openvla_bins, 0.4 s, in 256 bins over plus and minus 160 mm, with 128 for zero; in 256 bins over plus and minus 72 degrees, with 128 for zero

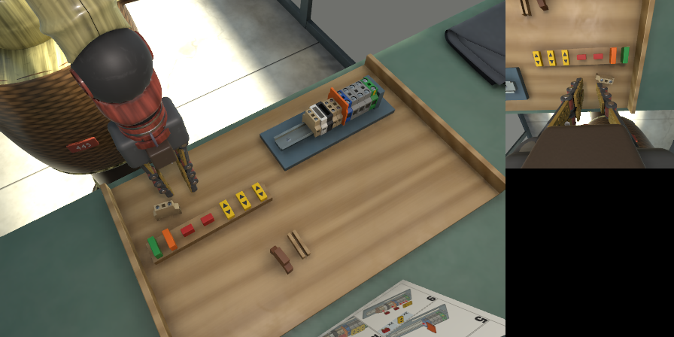R -132 24 627, 6 49 87, -86 46 -20, 27. Camera 644, -5 -50 -87

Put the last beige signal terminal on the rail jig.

104 143 126 129 136 143 85
